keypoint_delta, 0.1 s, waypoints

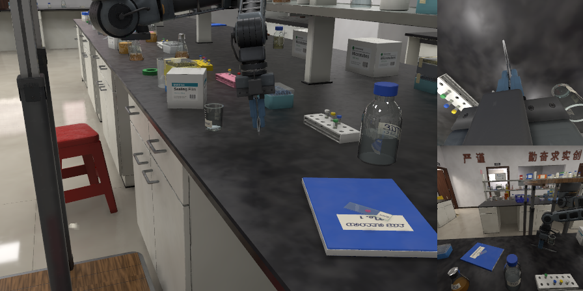R 103 325 1072, 11 99 -10, -99 12 6, 8. Camera 375, 0 34 94, 100 0 0

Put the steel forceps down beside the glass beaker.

R510518543472506522481500518
